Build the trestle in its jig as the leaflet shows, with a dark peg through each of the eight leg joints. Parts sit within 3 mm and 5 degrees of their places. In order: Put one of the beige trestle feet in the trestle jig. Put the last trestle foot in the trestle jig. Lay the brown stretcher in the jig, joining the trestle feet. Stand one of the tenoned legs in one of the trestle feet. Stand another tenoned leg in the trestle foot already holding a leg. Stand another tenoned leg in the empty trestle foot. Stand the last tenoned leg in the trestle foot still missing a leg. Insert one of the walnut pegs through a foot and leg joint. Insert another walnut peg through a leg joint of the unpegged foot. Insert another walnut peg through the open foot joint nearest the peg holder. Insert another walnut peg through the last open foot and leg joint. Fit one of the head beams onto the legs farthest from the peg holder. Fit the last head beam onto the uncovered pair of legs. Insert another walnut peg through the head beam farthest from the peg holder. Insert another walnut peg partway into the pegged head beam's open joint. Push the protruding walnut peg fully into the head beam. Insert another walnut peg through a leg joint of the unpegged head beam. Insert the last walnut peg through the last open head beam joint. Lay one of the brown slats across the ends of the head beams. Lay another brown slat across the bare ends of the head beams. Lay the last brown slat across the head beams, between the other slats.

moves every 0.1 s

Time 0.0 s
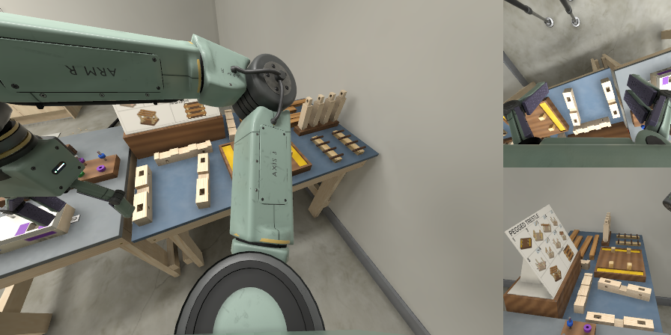C548 R430566283500600500400500498120e506532325 E499548

hold
B502498500
B507494500
B515488500
B524481500
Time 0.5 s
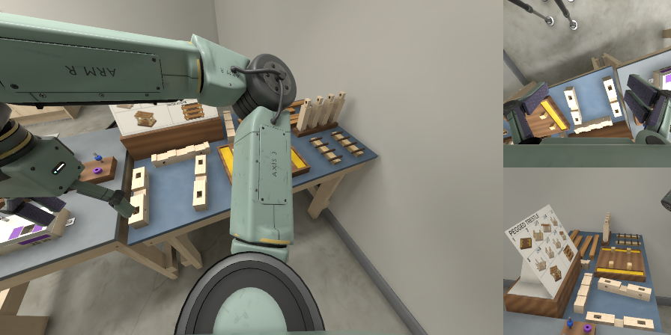C548 R430566283500600500400500498120e505532324 E499548

B531474500
B537469500
B542465500
B547462500
B550460500
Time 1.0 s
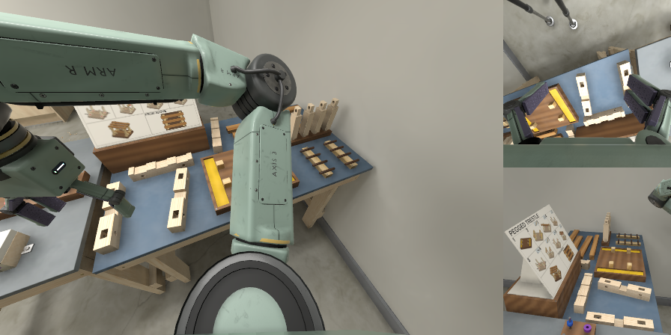C548 R430566283500600500400500498120e504532322 E499548

B552458500
B553457500
B552457500
B550458500
B548460500
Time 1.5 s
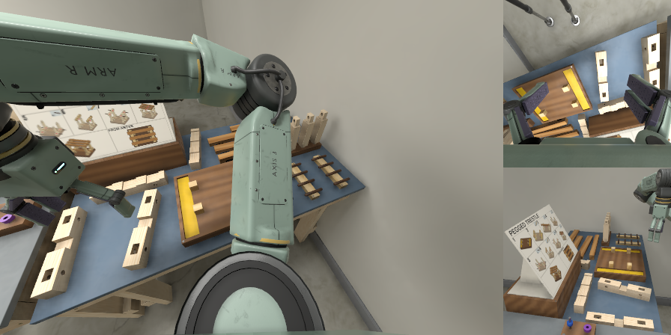C548 R430566283500600500400500498120e504532323 E499548

B544464500
B539468500
B534472500
B526478500
B520484500
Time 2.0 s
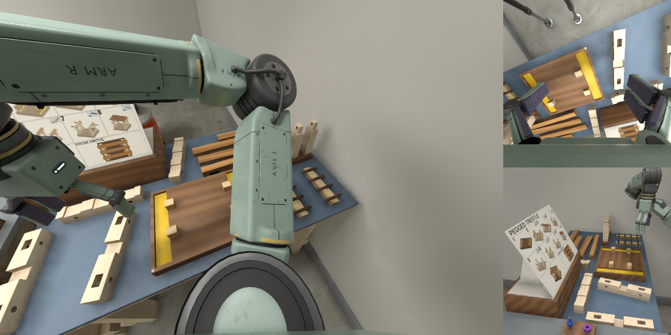C548 R430566283500600500400500498120e505532324 E499548

B512491500
hold
hold
hold
hold
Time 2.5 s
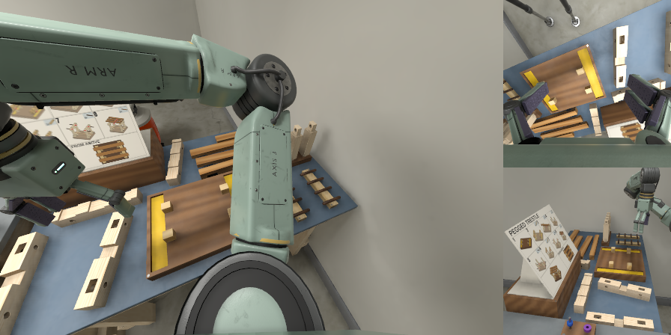C548 R430566283500600500400500498120e506532325 E499548

hold
E504500
E524501
E555501
E587502
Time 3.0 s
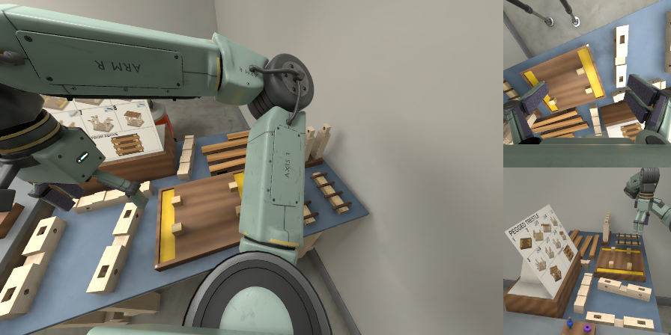C548 R437566291500600500401500510120e517532324 E506548

E605503
E604503
E581502
hold
hold
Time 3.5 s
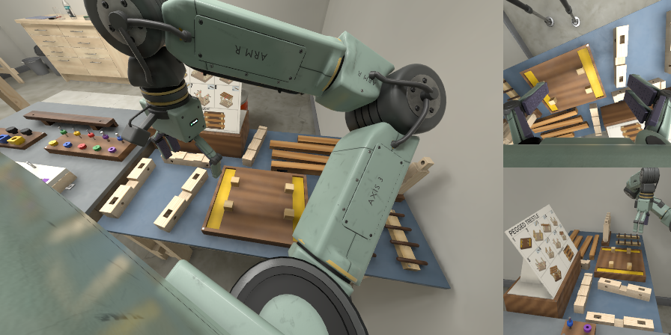C549 R469566312500600500414500551120e556531308 E531549

hold
hold
hold
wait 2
R493512505500499500500
R485526511500498500460
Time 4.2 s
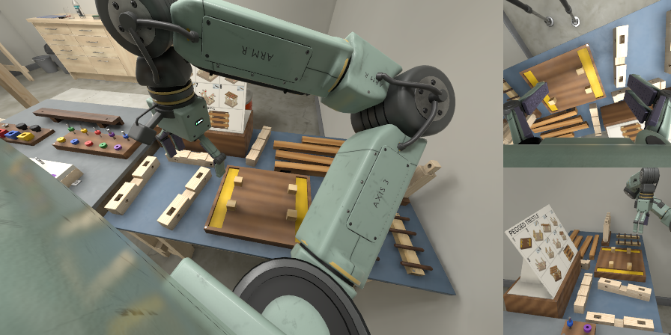C549 R470567313500600500415500552120e556532308 E531549

R476542517500496500460
R471550521500495500460
R468556523500495500460
R468557523500495501460
R468558523501495501460
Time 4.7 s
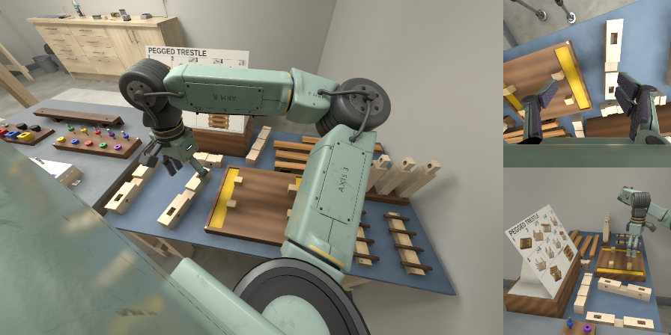C549 R455593323501600499411501545091e545541320 E531549

R468556523501495501465
R471550521501496501500
R475544518501496501500
R482531513
R488521509501498500500
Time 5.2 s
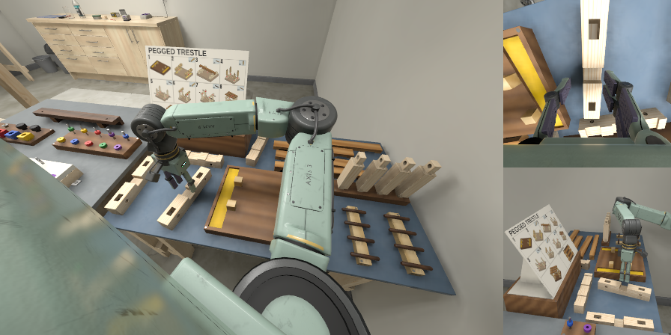C549 R442617333500600499408501539056e532553328 E531549

R494510505
hold
R500500500500500501500
hold
R500502500
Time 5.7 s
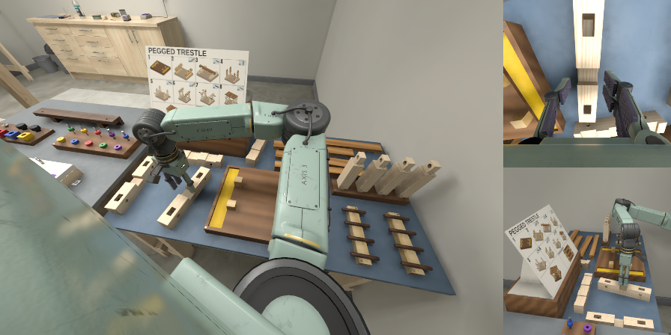C549 R440619334500600500407500538056e531554329 E531549

R499510500
R499520499
R500527500
R500528500
R499522500
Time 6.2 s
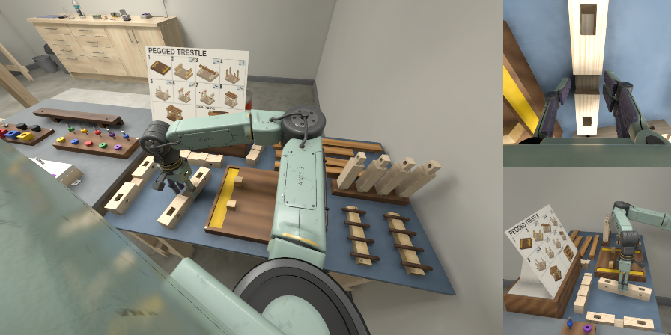C549 R440629334500600500407500538056e530559330 E531549

R499514499500500501476
R500506500
hold
hold
R500500500
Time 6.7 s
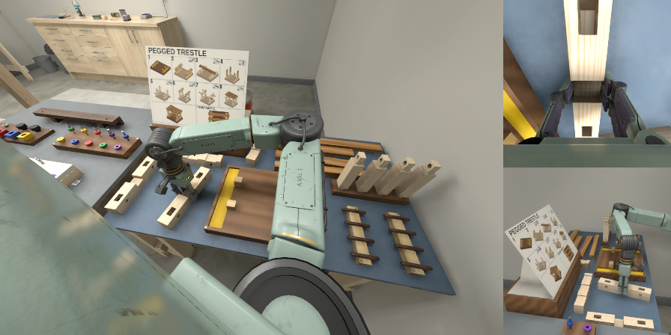C549 R440633334499600500407499538044e530561331 E531549

hold
hold
hold
R500498500
R501486500
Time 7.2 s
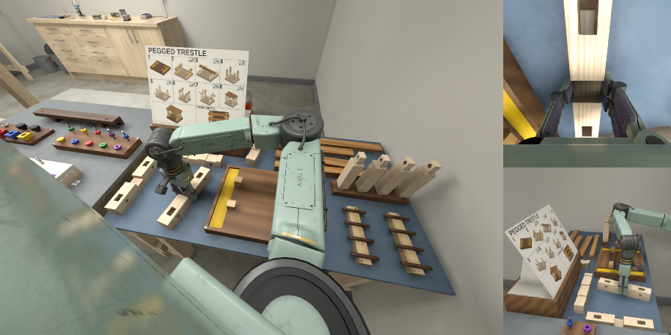C549 R440633334499600500407499538043e530561331 E531549

R505472500500499500500
R521462500501496499500
R538459500501494499500
R554466499501491500500
R562475499501490500500
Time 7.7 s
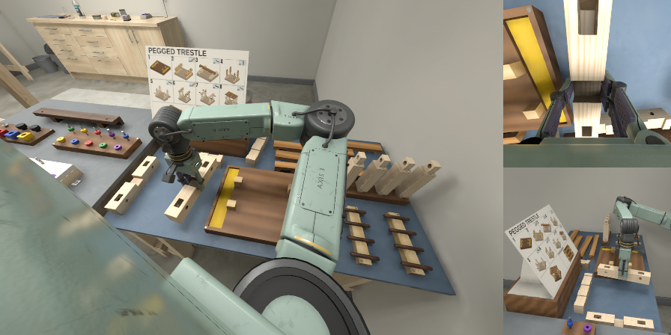C549 R454616334499600501405499530043e544553324 E531549

R560487499501490499500
R550495500500492498500
R532507500500495499500
R517517500500497499500
R506522499
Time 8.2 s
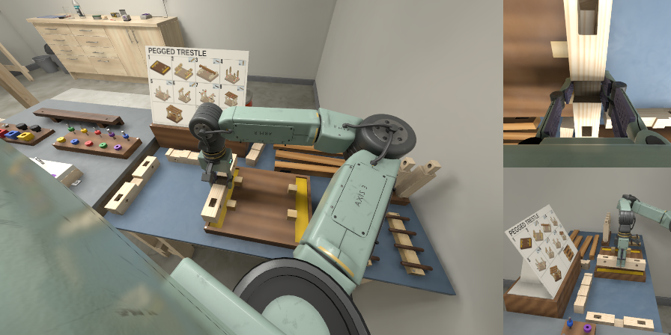C549 R475616334500600503402499518043e564555313 E531549

R502520500
R500511500
R500504500
hold
hold
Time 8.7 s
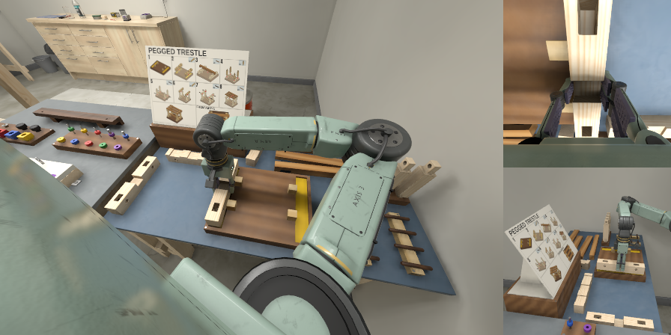C549 R476621334500600502402500518043e564557314 E531549

hold
R501500500
R502501499
R502503499
R501504500
R500505500
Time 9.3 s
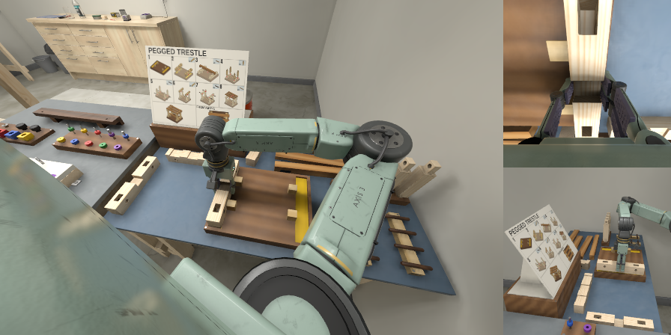C549 R477623334500600502402500518043e565558313 E531549

hold
R500502499
R500502500
R500503500499500501500
R500504501498500501500
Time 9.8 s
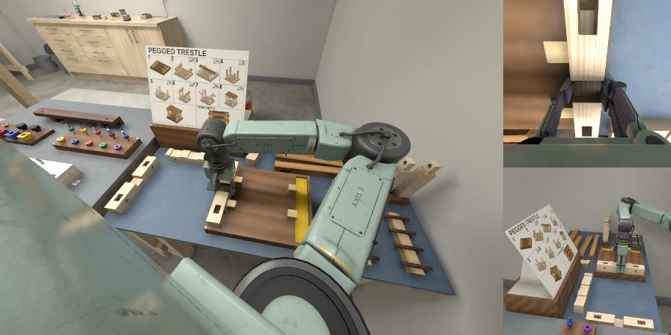C549 R476625334500600502402499518043e565559313 E531549

R501504501498500501500
R500503500
hold
hold
R500501500500500500514
R500498500
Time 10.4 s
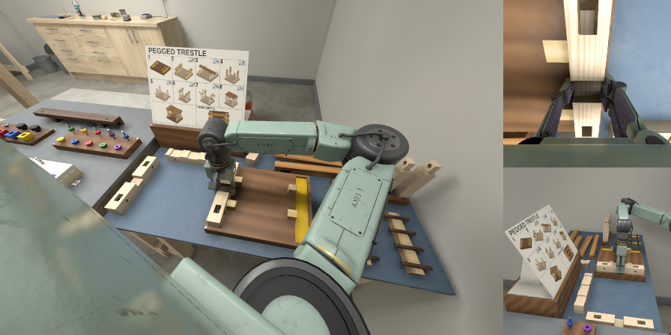C549 R477626334499600500402499518045e565560314 E531549

R500490500
R500479500
R499474500
R495472501
R480476503
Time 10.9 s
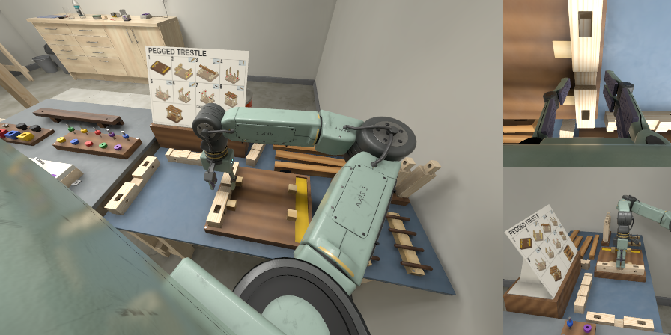C549 R475614334499600500402499518058e564555313 E531549

R463482506500500500497
R446490509
R437497510
R433501511
R433504511
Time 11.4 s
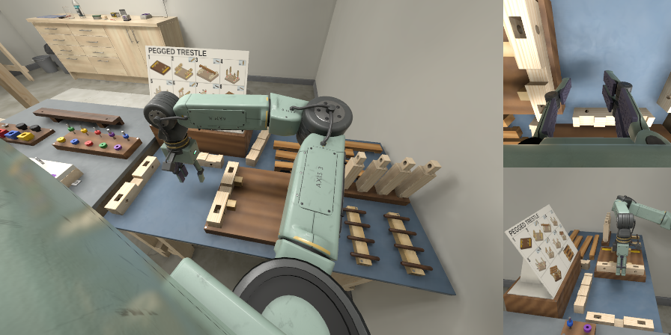C549 R445611339500600499402500518055e539551326 E531549

R433506511501500500500
R434508511
R434509511
R434509511
R434510511
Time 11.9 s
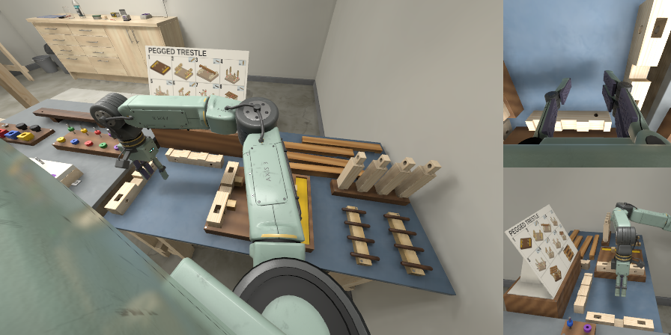C549 R411615344500600499402501518055e504554332 E531549

R435510511
R442510510
R450508509
R465506507
R477505505
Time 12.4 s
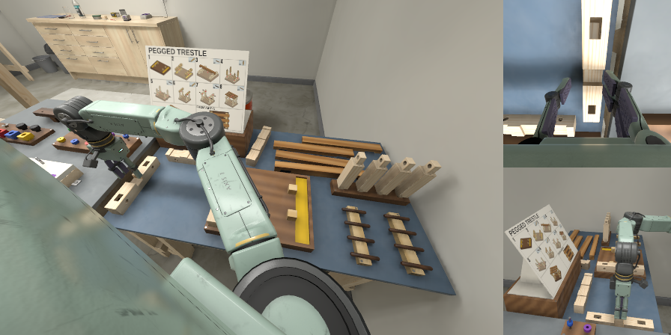C549 R386618348500600499402500518055e474560325 E531549

R489503503
hold
hold
hold
R500510501
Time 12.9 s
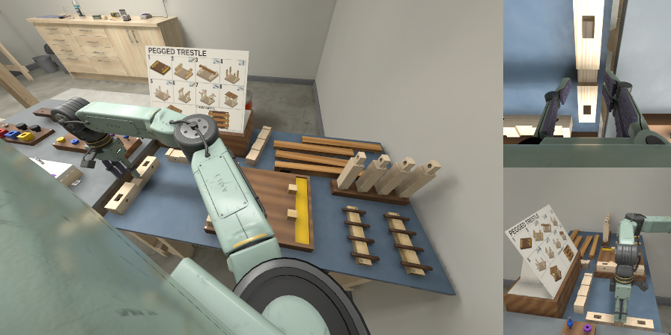C549 R384619349500600500402500518055e471561324 E531549

R500521501
R500529501
R500529501
R500523501
R501515500500500500477
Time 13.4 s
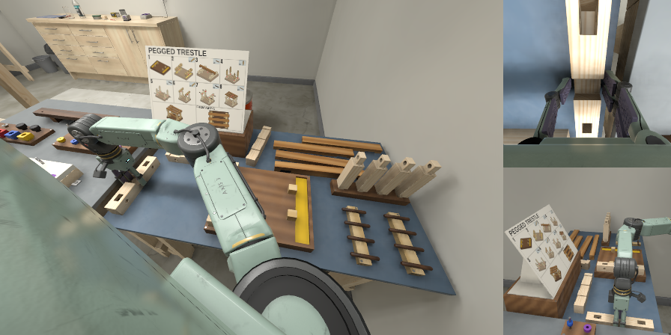C549 R384632349500600500402500518055e471567325 E531549

R500506500
hold
R500501500
hold
hold
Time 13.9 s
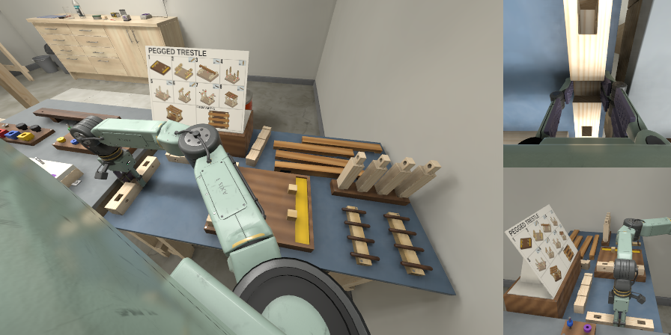C549 R384633349500600500402500518044e471567325 E531549

R501498500
R502488500
R506476500
R521466497
R538463493
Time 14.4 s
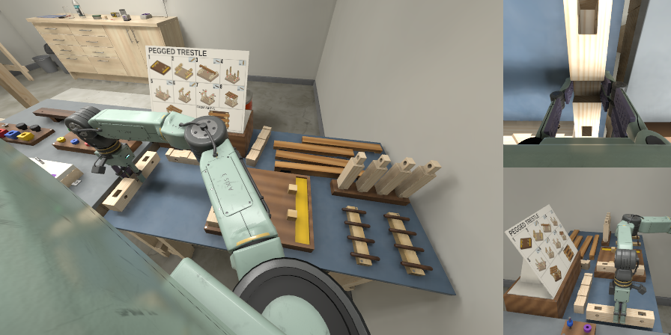C549 R390623348500600501402500518043e476563326 E531549

R555468491
R562475489
R566482488
R567486488
R567489488500500499500
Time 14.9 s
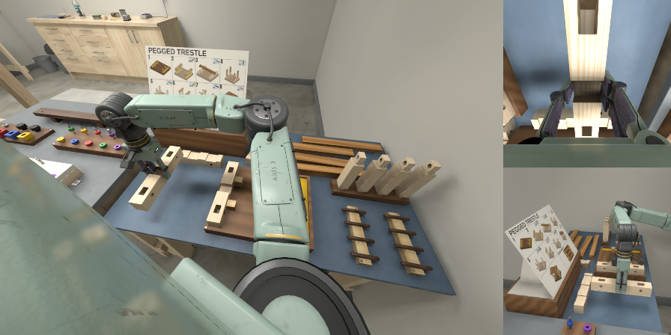C549 R422613343499600501402499518043e509553331 E531549

R569490488
R568492488
R569493488
R568494488
R568495488
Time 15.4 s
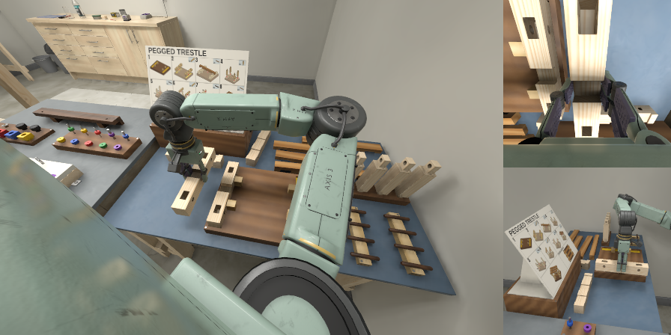C549 R457609337499600502402499518043e544550324 E531549

R568496488
R570497488
R569497488
R569497488500501499500
R569498488
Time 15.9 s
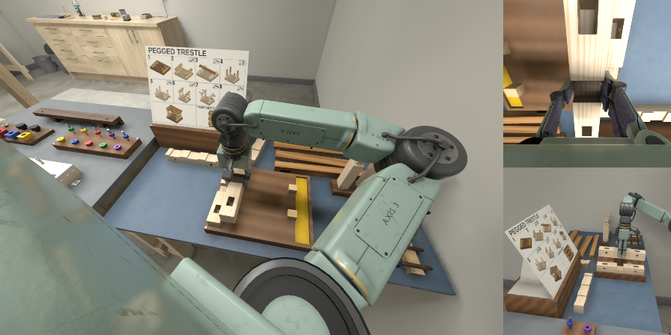C549 R492608330500600502402499518043e575553302 E531549

R568499488500500499500
R569500489
R569501489
R568503488
R567505488e522511432
